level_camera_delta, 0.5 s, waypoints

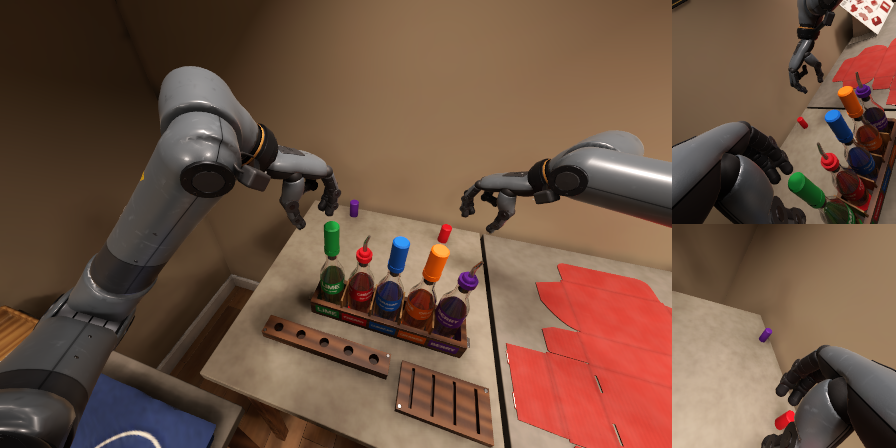R 318 368 440, -3 100 4, -48 -5 88, 43, tips 16 17 124, 26 76 125, 6 77 125, -13 40 66. L -38 278 344, 7 100 4, -76 8 -64, 37, tips 17 -20 124, 26 -73 125, 6 -73 125, -13 -40 66. Base. Head 8 41. Camera 602, 0 66 75, 100 0 0

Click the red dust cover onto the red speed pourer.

R520570600501542500501t500500500i500500500m500500500r500500500 L386500520499486504501t500500500i500499500m500500500r500500500 B500500500 E501500
